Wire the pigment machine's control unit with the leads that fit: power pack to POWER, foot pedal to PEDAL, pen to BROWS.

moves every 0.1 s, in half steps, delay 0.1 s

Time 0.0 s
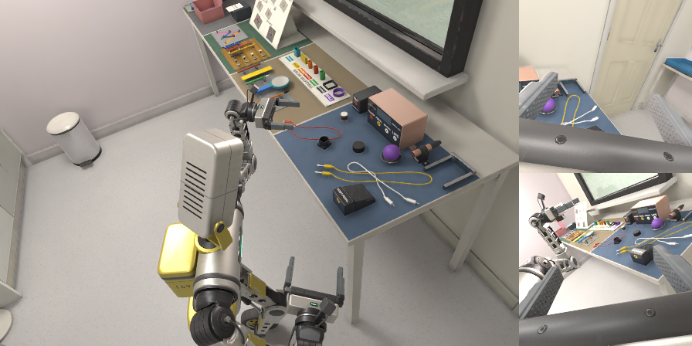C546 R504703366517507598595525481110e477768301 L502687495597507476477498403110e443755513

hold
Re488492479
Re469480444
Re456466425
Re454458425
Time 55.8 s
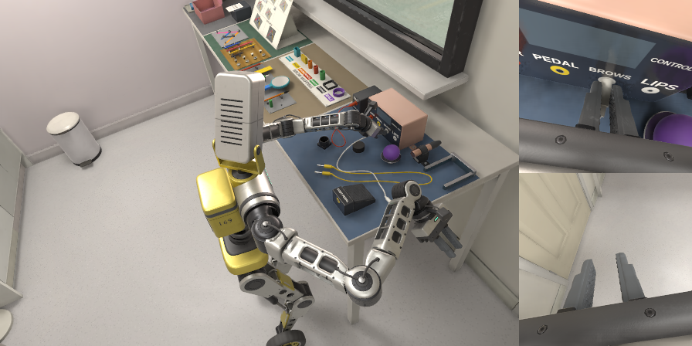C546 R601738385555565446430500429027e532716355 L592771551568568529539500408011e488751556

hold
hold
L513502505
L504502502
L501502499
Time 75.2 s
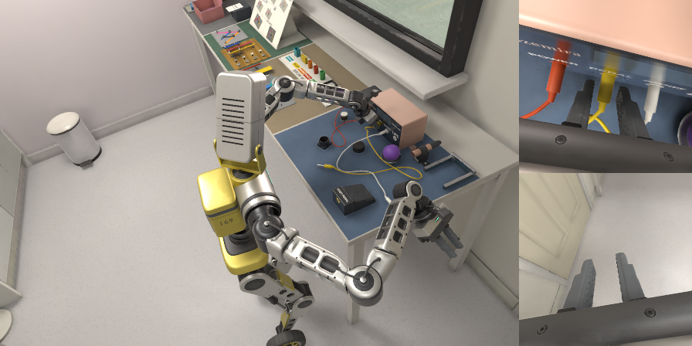C546 R602738385554565446430500429027e532716355 L585772564545587519539500408031e491705562

L489466494500520500500
L492476494500530500500
L495482491500536500500
L495484491500536500500
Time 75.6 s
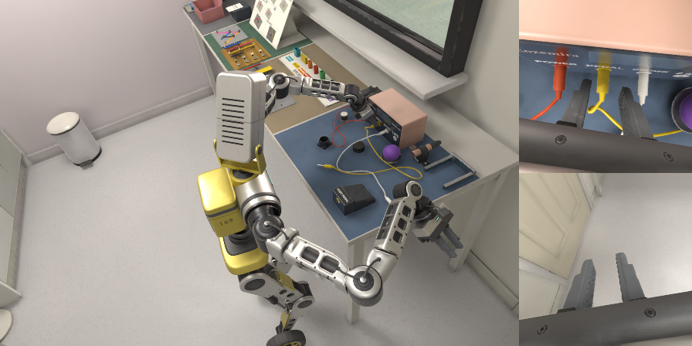C546 R602738385554565446430500429027e532716355 L583765562548587511522500402034e487703565

L495488491500536500500e486504511
L493492490500536500500e487504510
L492492488500536500500
L489494488499536501500
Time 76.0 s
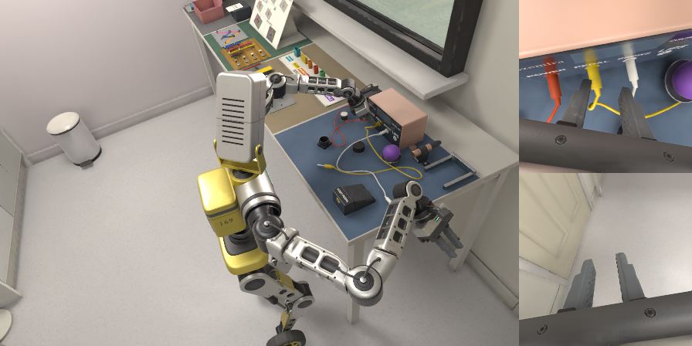C546 R602738385554565446430500429027e532716355 L582763560550587497494500400034e484704568

L489494486499536501500
L485498481500538500500
L483498480500538500500
L481498480500536500500
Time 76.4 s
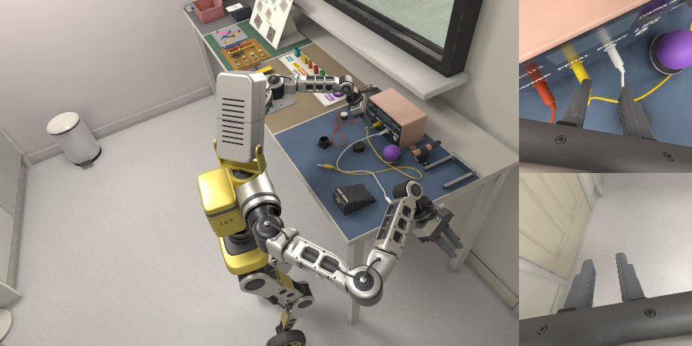C546 R602738385554565446430500429027e532716355 L579762557546587483467500406034e482707570

L481498477500536500500
L479500475500536500500
L478502477500536500500
L477502475500536500500
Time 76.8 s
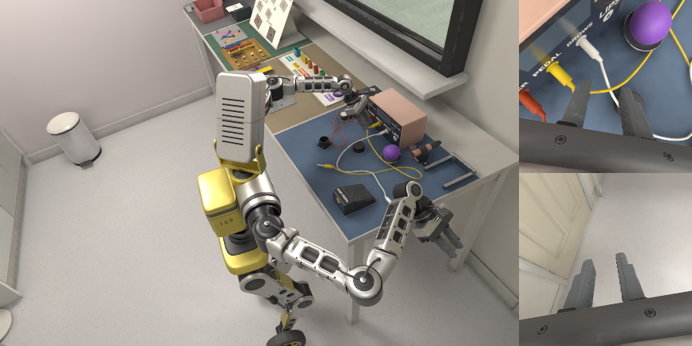C546 R602738385554565446430500429027e532716355 L574761551540587471442500419034e480709571

L478502477500536500500
L479502478500536500500
L482502478500536500500
L481502480501536501500
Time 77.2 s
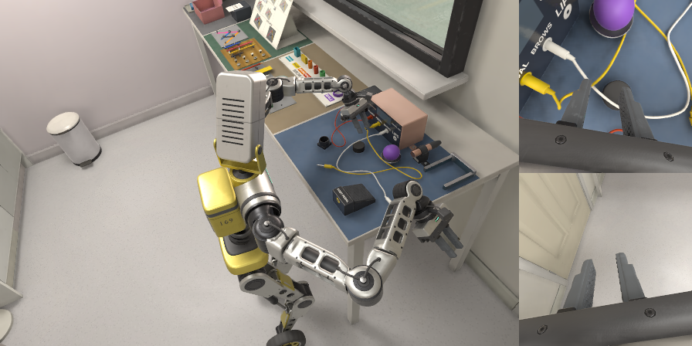C546 R602738385554565446430500429027e532716355 L569762546531587461422500438034e480711571

L481502480501536501500
L479502481500536500500
L479502481499536501500
L481502483499536501500e513498490
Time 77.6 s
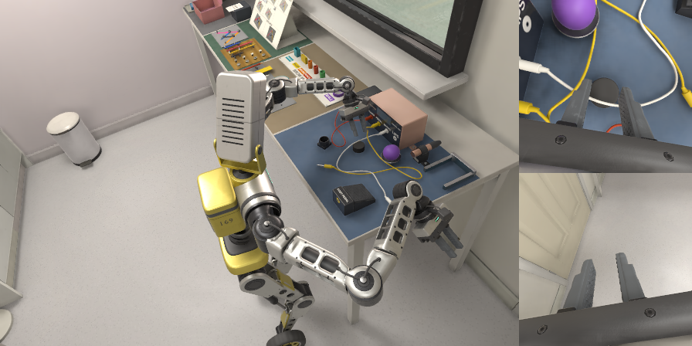C546 R602738385554565446430500429027e532716355 L565762542519587455408500462034e482712570

L481502483500536500500
L481500483500536500500
L479502481500536500500
L481502483500536500500
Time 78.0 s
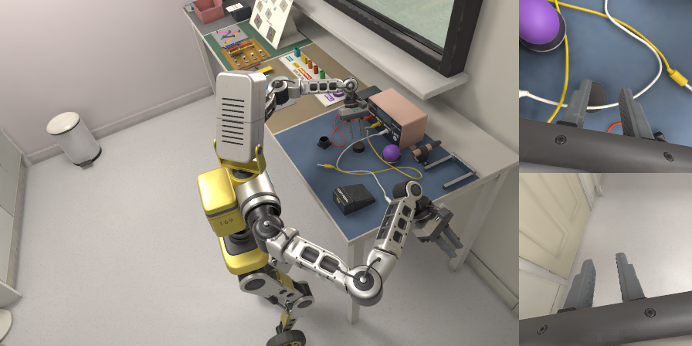C546 R601738385554565446430500429027e532716355 L561762538505587451401500489034e485712568

L479502484500536500500
L479502484500536500500
L479502484501536501500
L481502483501536501500
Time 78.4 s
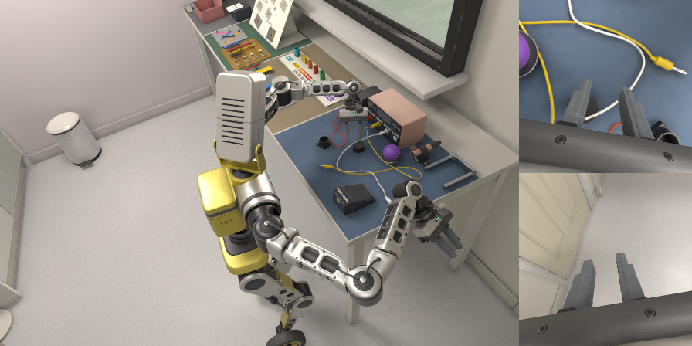C546 R601738385554565446430500429027e532716355 L556763534492587452401500517034e488713566

L481502485500536500500
L481502485500536500500
L481502485500536500500
L481502485500536500500
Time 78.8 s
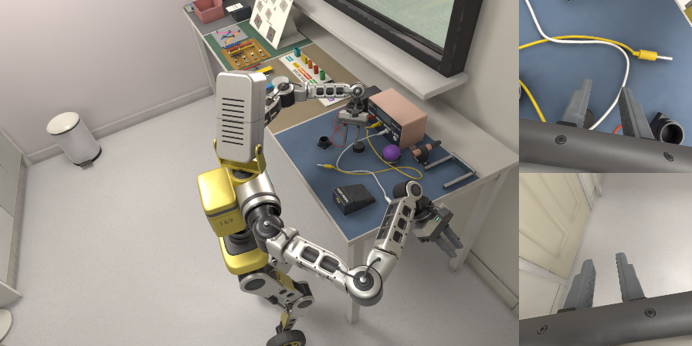C546 R601738385554565446430500429027e532716355 L552763531479587456410500544034e491713563

L481502485500536500500
L481502485500536500500
L481502485500536500500e513490488
L481502485500536500500e513488488
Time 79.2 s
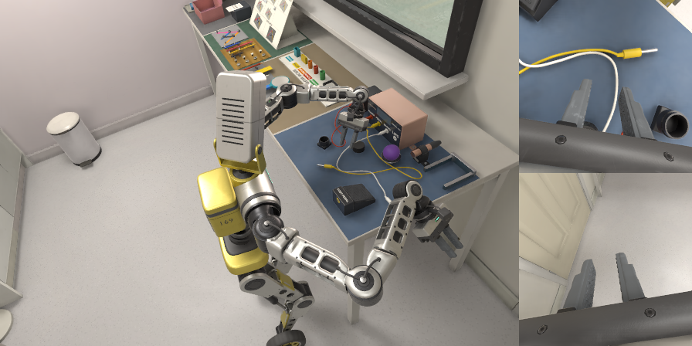C546 R602738385554565446430500429027e532716355 L547764528467587464426500567034e494714561

L480500488500536500500e510498490
L479502487500534500500e513500490
L478504483500534500500
L476502481500536500500
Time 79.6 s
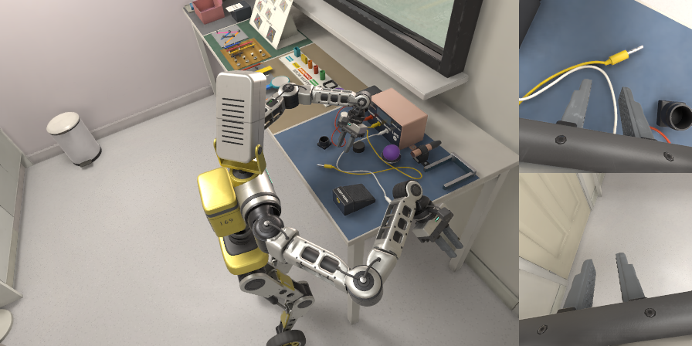C546 R602738385554565446430500429027e532716355 L543764525460587473444500583034e496712559

L476502481501536501500
L476502481500536500500
L479504484500536500500
L482504487500536500500e509488489
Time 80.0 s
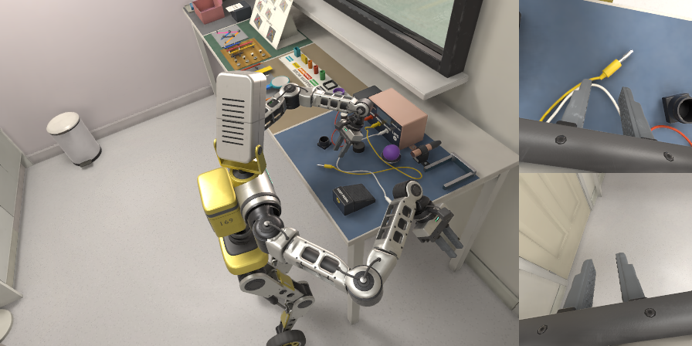C546 R602738385554565446430500429027e532716355 L538765521454587485469500595034e497712557

L485504490500536500500e507476487
L486504491500536500500
L489504494500536500500
L493504498500536500500
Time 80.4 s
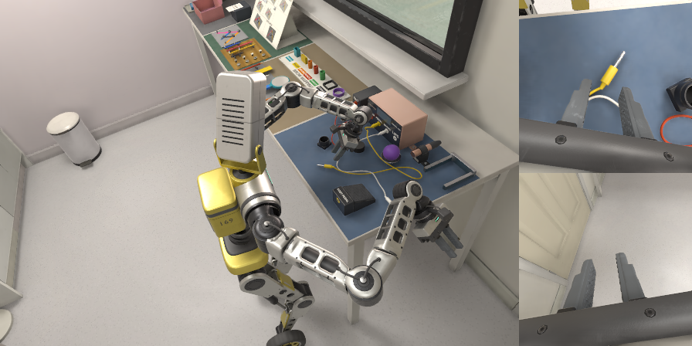C546 R601738385554565446430500429027e532716355 L534766518452587500500500600034e499709555

L496506501500536500500
L497510503500534500500
L493518504500524500500
L491522503500514500500
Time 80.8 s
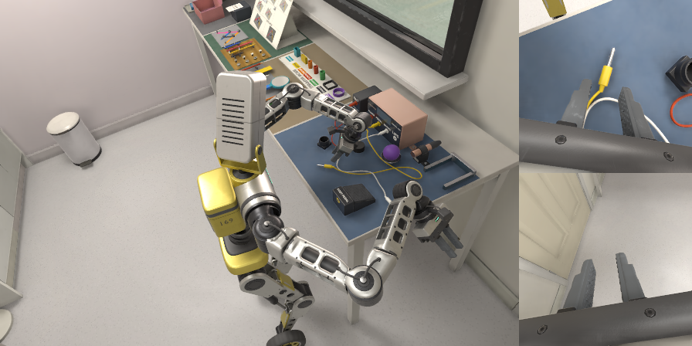C546 R602738385554565446430500429027e532716355 L533768518453588513527500596034e501709553

L494516503500508500500
L499508501
hold
hold
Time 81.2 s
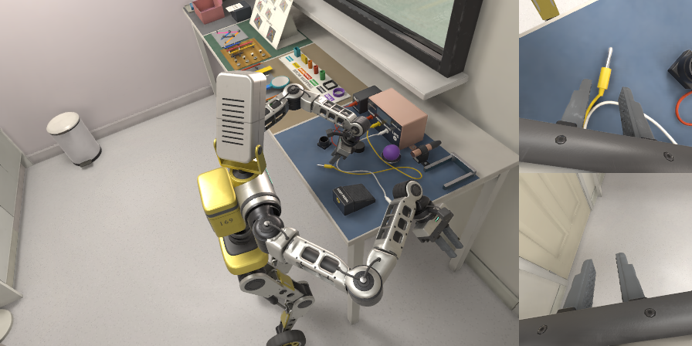C546 R602738385554565446430500429027e532716355 L532771519454588516532500595034e500711553

hold
L494518503500502500494
L487534504
L486540505500502500500
L486540505500502500500
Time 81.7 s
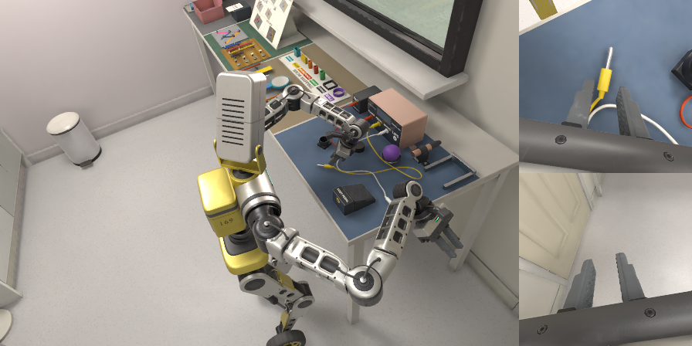C546 R602738385554565446430500429027e532716355 L531774519454587516532500595028e500712554

L487534504
L491528503
L494518503
Le499498501
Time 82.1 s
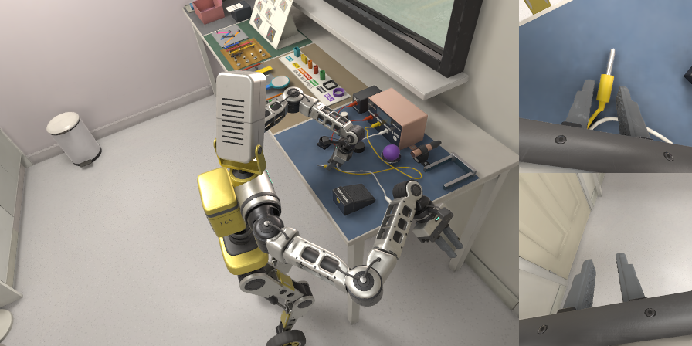C546 R602738385554565446430500429027e532716355 L528782520454587516533500594028e499716556

hold
hold
L500500500
L500500500500500500472
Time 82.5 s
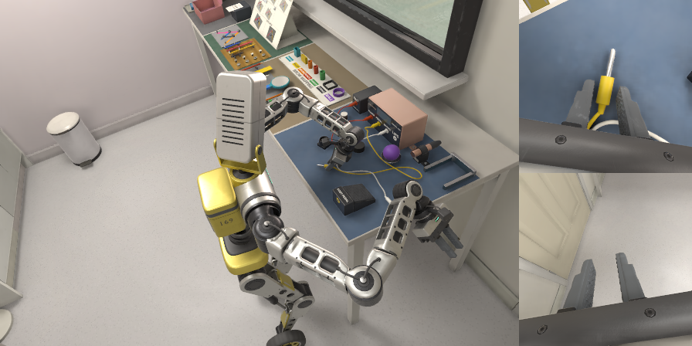C546 R602738385554565446430500429027e532716355 L528783520454587516533500594028e499716556

hold
hold
hold
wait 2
R488506525506492506540 L506478497500498500500
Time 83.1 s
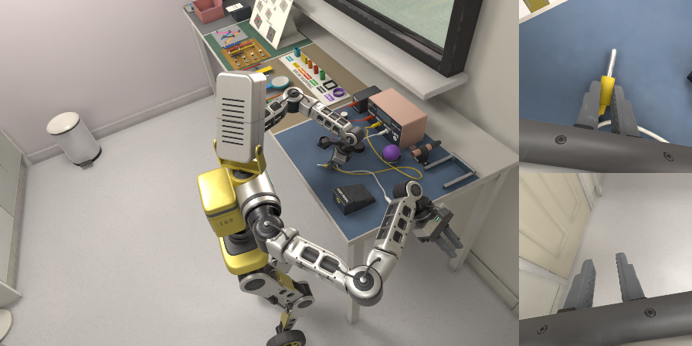C546 R602738385554565446430500429027e532716355 L528783520454587516533500594013e499716556

R476514553510482510540 L510458496500494500500
R469518569511476514540 L510458493500484497500
R464522578514474517540 L507468493499472496500
R460522585514472520528 L507474493499464493500
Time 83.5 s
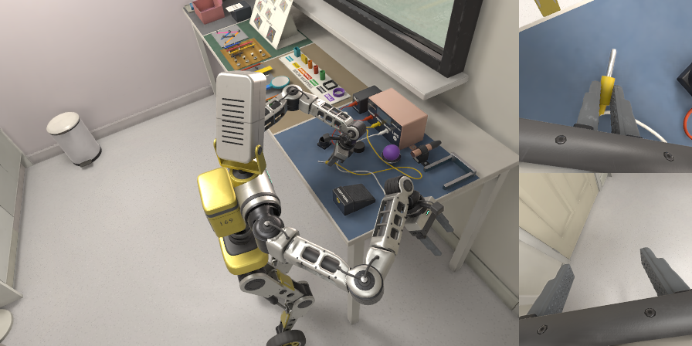C546 R596741396555573459440500420097e533717356 L529775519454588512525499597013e499713556

R457522588512472521500 L504478493499464493500
R456522587511472520500e519500526 L502480490499464493500
R457522585511472520500 L499484487500464494500
R458522584509472521500e515486530 L496486484500464494500e487488512
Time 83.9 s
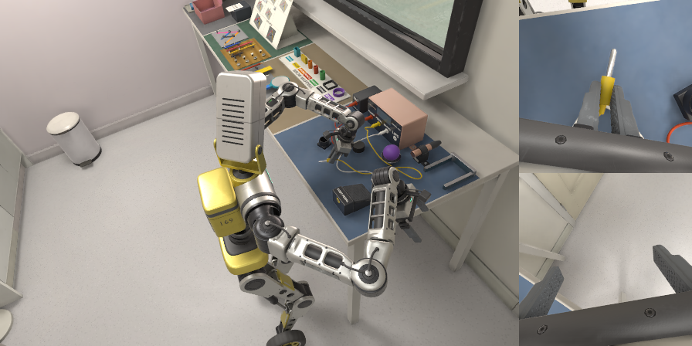C546 R586746416550584477459500409110e536718361 L530771517458591499496500600013e496711559

R459522581508472523500e518484533 L493486481500466494500e481484515
R459518578507472524500 L489486477500466494500
R459518575505472523500 L486486474500464494500
R460518574505472523500 L484486471503464494500
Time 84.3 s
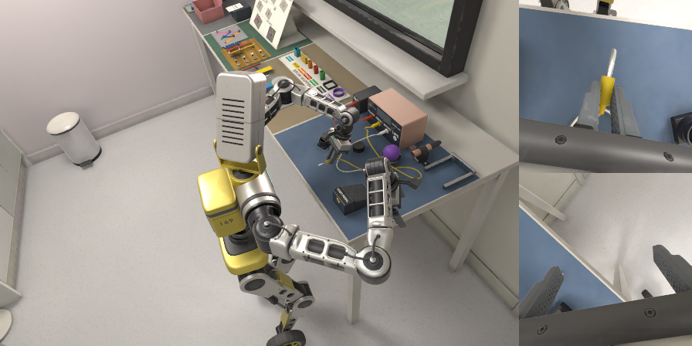C546 R577751434537592492480499402110e540716369 L528767513463592489470500595013e492709562

R460518571504472524500 L482488470503464494500
R460518568502472523500 L482488470503464494500
R462516567501472521500 L482490470503466494500
R460516568499472523500e514500555 L482492473503466494500
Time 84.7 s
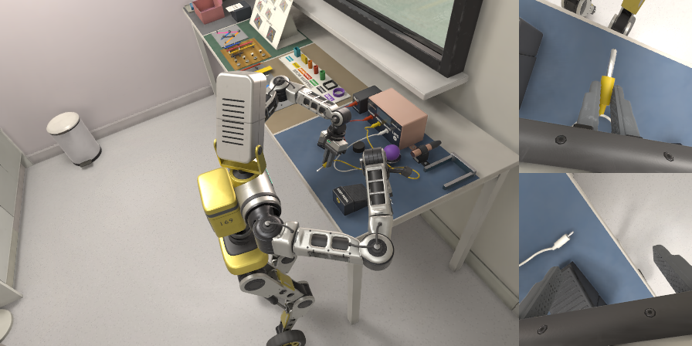C546 R569754448523597499499500400110e544718379 L525765507471594483448499585013e488707565

R459518570498472524500e513486560 L484492474503464494500e490496507
R457518574497474523500e511488570 L484492474503464497500e487486507
R457520577497476520500 L484492474503464497500e490478501
R462520567495474518500 L484492474504464496500
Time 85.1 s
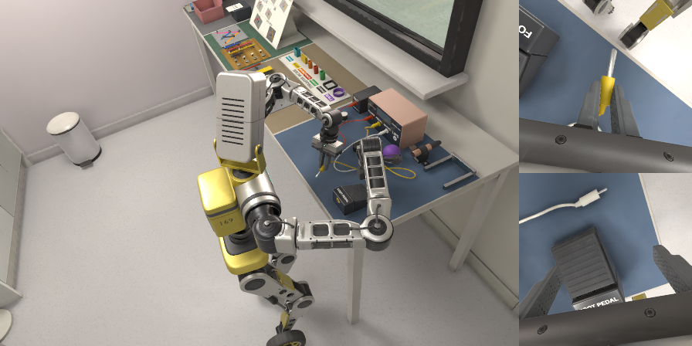C546 R559759466504600500522500402110e547717393 L521763500481596478424500566013e485704567

R468524550494474520500 L484492474506464497500
R481530526495482515500 L485494473506464497500
R496534507498490507500 L487494471506466497500
R500524500500496503500 L488494473506466497500
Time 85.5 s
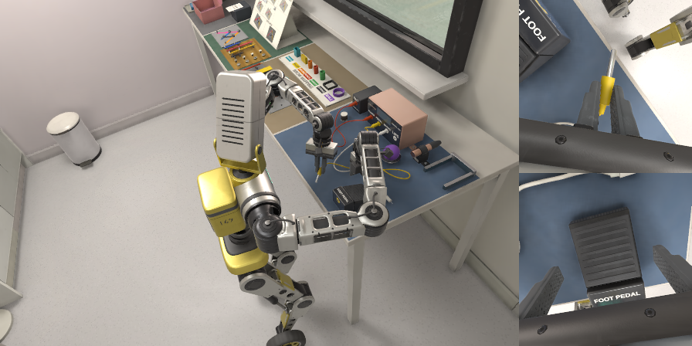C546 R553764475492600496537499407110e547720406 L518762495488597478411500545013e484700567

L488494473506464497500
R500502500 L489496474507464499500
R500500497500500500500 L489496474506464500500
L491496473506464500500e513470476
